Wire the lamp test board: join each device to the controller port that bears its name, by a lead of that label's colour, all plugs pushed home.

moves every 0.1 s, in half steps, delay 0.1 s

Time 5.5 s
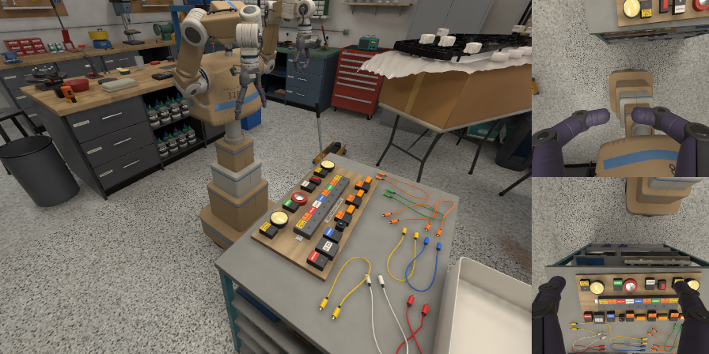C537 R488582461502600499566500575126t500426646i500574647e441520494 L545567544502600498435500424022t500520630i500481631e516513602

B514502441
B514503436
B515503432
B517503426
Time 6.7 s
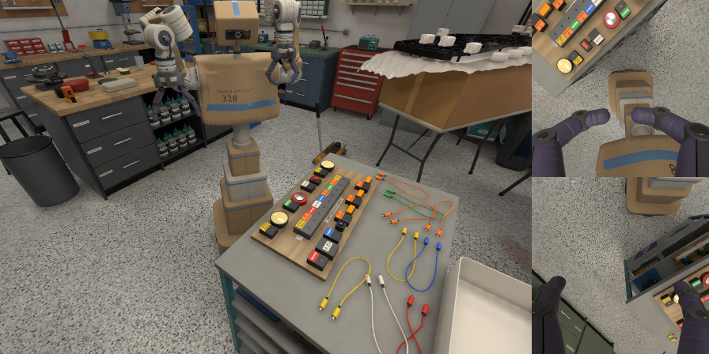C537 R421581451501600498598500522126t500426646i500574647e403520505 L516567484500600497402499478022t500520630i500481631e527513548

B520503413
B520503413
B520502413
B518502418
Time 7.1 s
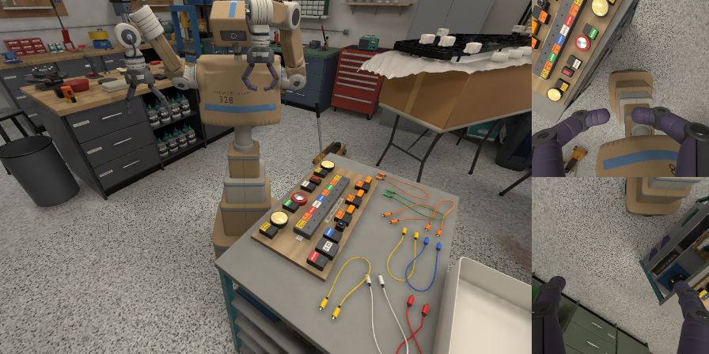C537 R394581459500600498600500496126t500426646i500574647e391520516 L495567466499600497400500504022t500520630i500481631e522513526

B518503420
B518503421
B517503425
B516502429
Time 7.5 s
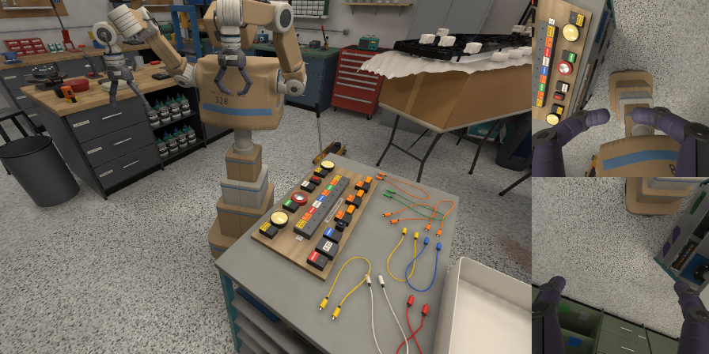C537 R372581472500600498596500473126t500426646i500574647e383520528 L472567456499600497404500527022t500520630i500481631e512513508

B514502436
B514502440
B512502446
R504498502 B511502452
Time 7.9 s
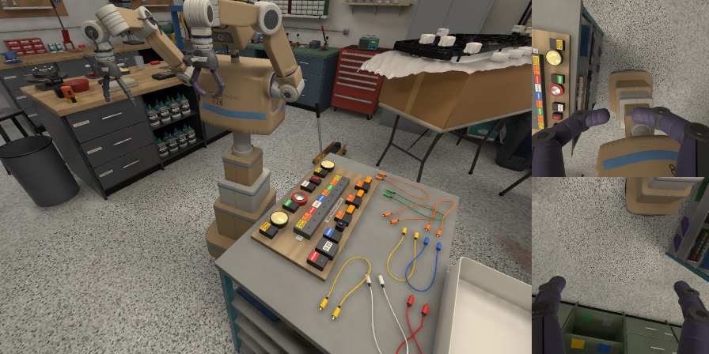C537 R357582487499600498589500455126t500426646i500574647e378520540 L452567451498600498411500545022t500520630i500481631e501513494

B510502457
B508502463
L504498500 B506501471
B505501477
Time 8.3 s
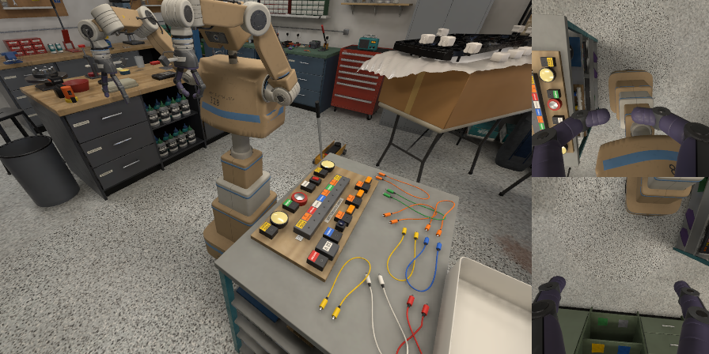C537 R349582497499600498583500444126t500426646i500574647e376520548 L438567450498600498417500556022t500520630i500481631e493513487

B504501484
B502501491
B501504497
B500515499
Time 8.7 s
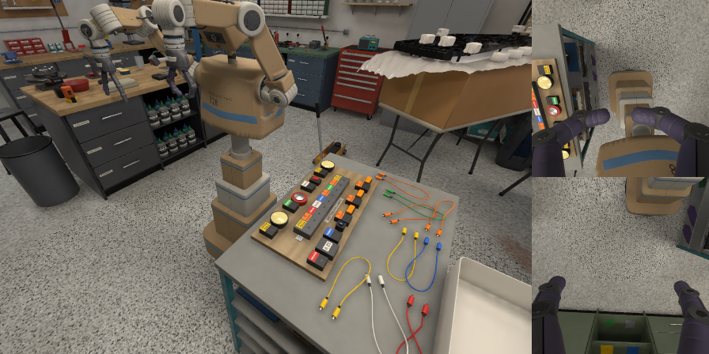C537 R346582502499600498580500440126t500426646i500574647e376520551 L433567451498600498420500560022t500520630i500481631e489513484

B500530500
B500543500
B500547500
B500542499
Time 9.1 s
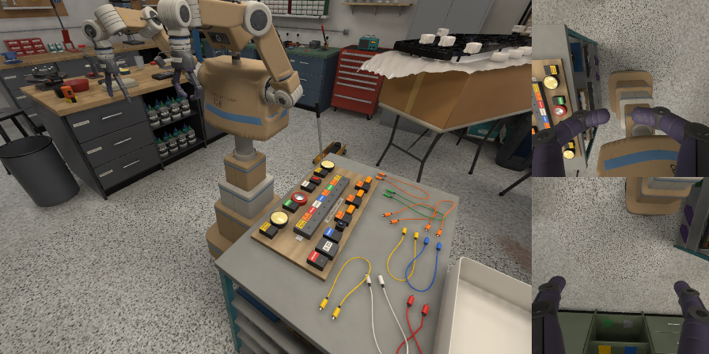C537 R354582496499600498580500440126t500426646i500574647e385520544 L441567444498600498420500560022t500520630i500481631e498513477

B500527499
hold
hold
hold
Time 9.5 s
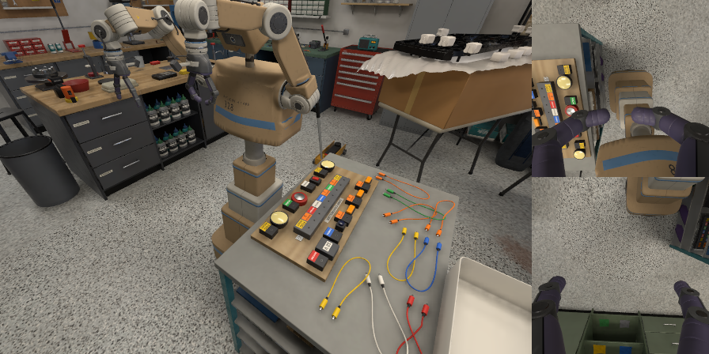C537 R364581488498600498580500440126t500426646i500574647e394520538 L451567436498600498420499560022t500520630i500481631e506513471

hold
hold
hold
hold
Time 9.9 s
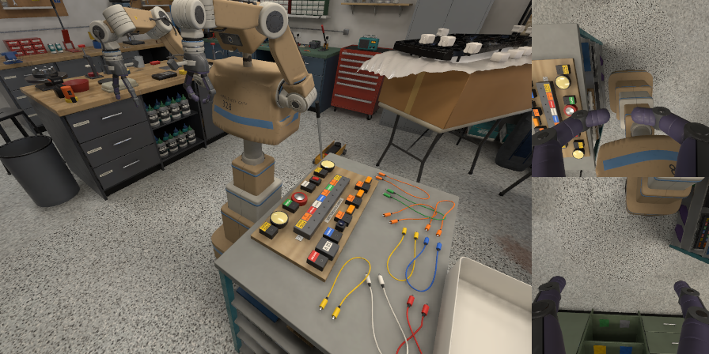C537 R364581489499600498580500440126t500426646i500574647e394520537 L451567437498600498420499560022t500520630i500481631e507513470

hold
hold
hold
hold
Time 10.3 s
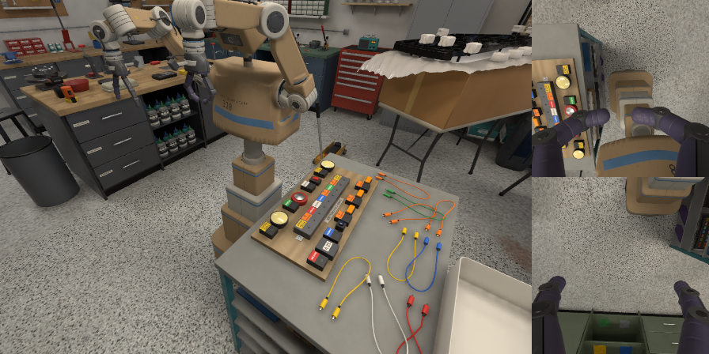C537 R364582489499600498580500440126t500426646i500574647e394520537 L450567437498600498420500560022t500520630i500481631e507513470

L504498502
L500500504500502502500
L497500508502506502500
L493500513504510504500
L490502517506512503500
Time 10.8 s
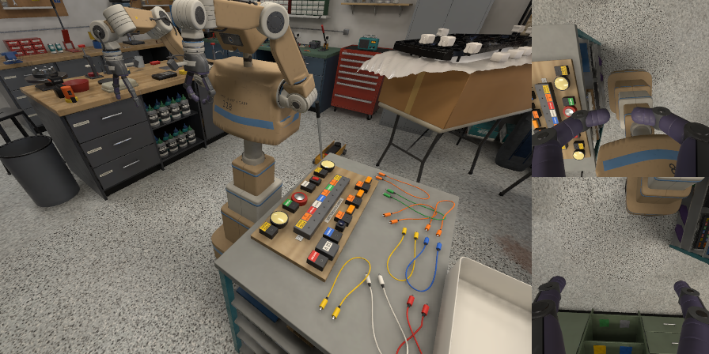C537 R364582489499600498580500440126t500426646i500574647e394520537 L449567438497600500423498563022t500520630i500481631e507513470

L486502522507516505500
L483500526509520507500
L479498532509522511500
L476498537511524513500
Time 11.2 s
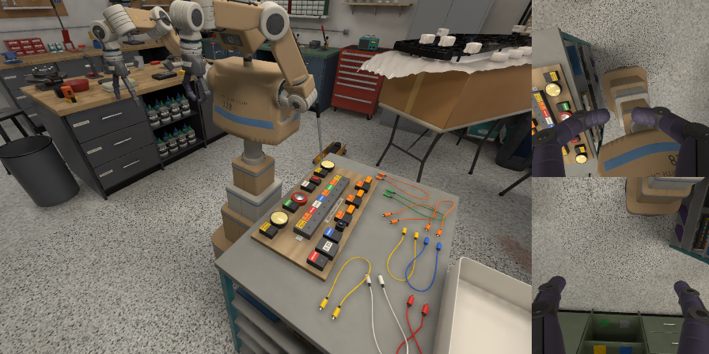C537 R364582489499600498580500440126t500426646i500574647e394520537 L446568443493600505430492571022t500520630i500481631e508513468

L474496543514528515500
L473490549514530517500
L471484553516532518500
L472482557518534520500
